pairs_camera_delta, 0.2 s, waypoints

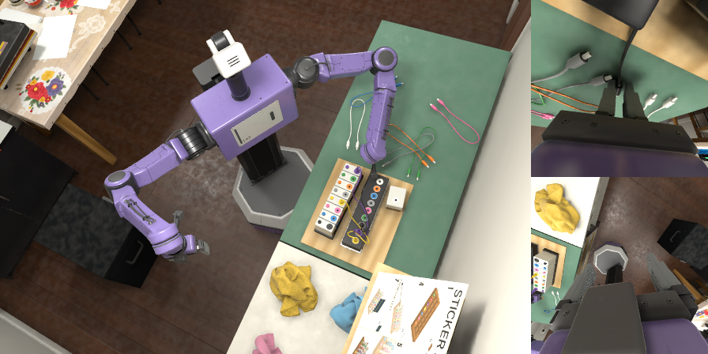R -235 241 1343, 17 36 92, -97 22 9, 94. L 444 -103 1760, 24 -5 97, -96 -14 23, 17. Base. Camera 2490, -17 -36 -92

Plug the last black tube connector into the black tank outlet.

R: position x=+1 y=+0 z=+0 | L: position x=+0 y=+0 z=+1 grip=-17 | base forward=+0 left=+0 turn_left=+0.0
